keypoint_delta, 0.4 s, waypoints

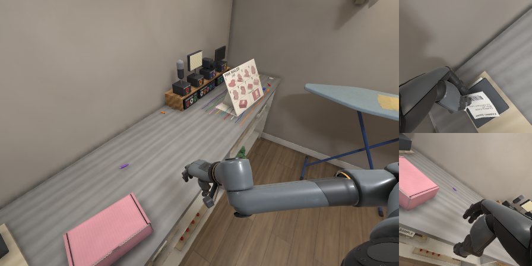R -11 522 333, -9 99 9, -69 -13 71, 63, tips 17 7 123, 27 87 124, 6 86 125, -16 87 121. L -748 518 172, 47 82 -33, 67 -58 -47, 0, tips 16 -39 123, 24 -48 124, 6 -48 123, -13 -48 121. Base. Camera 1475, 0 65 76, 100 0 0

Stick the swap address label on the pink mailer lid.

R500499498496500504504501499t500500500i500500500m500500500r500500500 L518460485518479489514489491t502489495i499507496m500501499r500500500 B500500500
